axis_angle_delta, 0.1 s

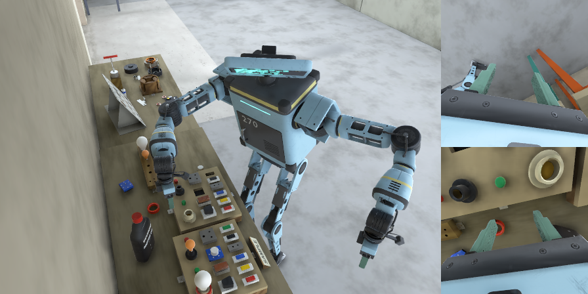R 575 -103 121, 0 0 -100, 44 90 0, 69. L 249 646 107, 0 1 -100, 97 24 0, 68. Base. Camera 1151 802 1258, -55 -55 -63, -70 72 -2

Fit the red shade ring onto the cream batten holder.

right position: 1.2 -4.7 -2.5; rotation: -0.97 -0.25 0.03 0.3
left position: 0.0 0.0 0.0
base: 0.0 0.0 0.0
